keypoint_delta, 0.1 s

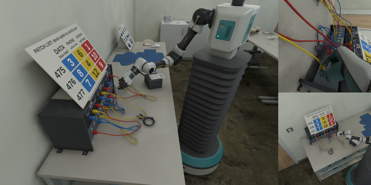R -138 599 901, -78 63 8, -9 0 -100, 1, tips 15 36 124, 16 58 125, 7 45 63, -10 43 56, -22 42 51. Base. Camera 683, 0 58 81, 100 0 0

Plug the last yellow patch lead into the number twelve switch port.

R488500496500500495501500504t502517494i502484494m500500500r499500500l501499501 B500500500
